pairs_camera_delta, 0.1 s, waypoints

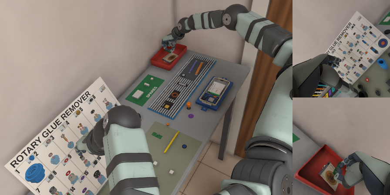R 116 -241 1365, 10 69 71, -72 -45 53, 0, tips 15 32 90, 15 49 92, 5 38 53, -8 36 47. L -129 157 720, 11 70 71, 83 32 -45, 81, tips 13 10 103, 18 -89 104, 3 -89 105, -11 -90 102. Base. Camera 879, -11 -69 -71

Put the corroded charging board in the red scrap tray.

R: position x=+0 y=+1 z=+1 rotation rx=+0.0 ry=-0.4 rz=-0.3 grip=+1 thumb thumb_x=+2 thumb_y=+15 thumb_z=-10 index index_x=+3 index_y=-17 index_z=-12 middle middle_x=+0 middle_y=+0 middle_z=+0 ring ring_x=+0 ring_y=-1 ring_z=+1 | L: position x=+0 y=+0 z=+0 | base forward=-1 left=+0 turn_left=+0.0
